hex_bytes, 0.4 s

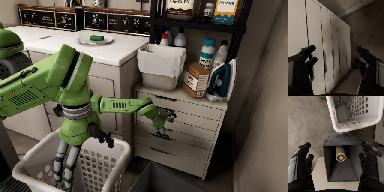R -138 387 328, 0 100 0, 52 0 85, 126, tips 18 -74 147, 18 74 147, -18 74 147, -18 -74 147. L 153 649 786, 54 75 39, -36 62 -70, 106, tips 19 61 147, 18 -61 147, -18 -61 147, -18 61 147. Camera 1249, 1 51 86, 100 -3 0

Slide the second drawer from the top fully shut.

done
